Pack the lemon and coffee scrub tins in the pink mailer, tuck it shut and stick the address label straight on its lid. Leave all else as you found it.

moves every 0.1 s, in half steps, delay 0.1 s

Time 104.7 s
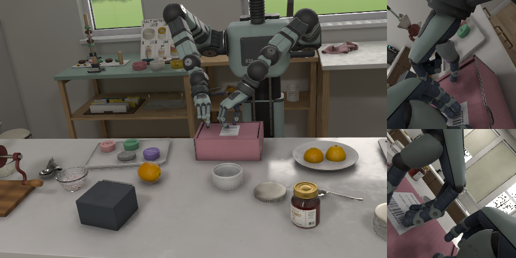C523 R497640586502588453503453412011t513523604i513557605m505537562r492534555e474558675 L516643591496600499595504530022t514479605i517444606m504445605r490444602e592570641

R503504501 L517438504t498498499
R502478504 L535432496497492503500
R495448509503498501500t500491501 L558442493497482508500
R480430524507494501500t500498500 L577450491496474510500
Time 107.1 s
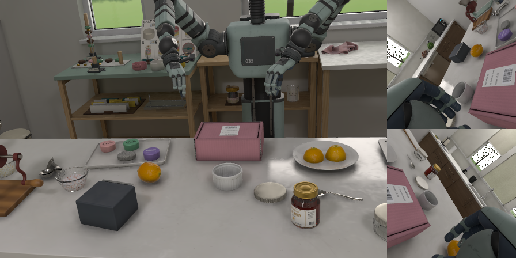C523 R477617605506597475521474406013t513522605i513557605m505537562r492534555e464544703 L553617585484598486573521565021t513478604i517444606m504445605r490444602e627550654

hold
hold
hold
hold
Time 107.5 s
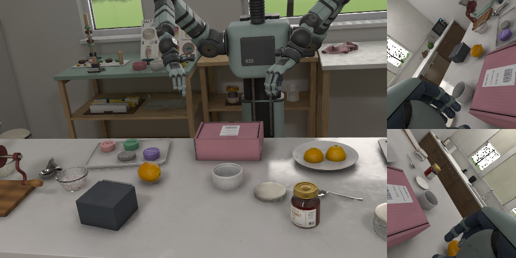C523 R477617605506597475521474406013t513522605i513557605m505537562r492534555e464544703 L553617585484598486573521565021t513478604i517444606m504445605r490444602e627550654

done
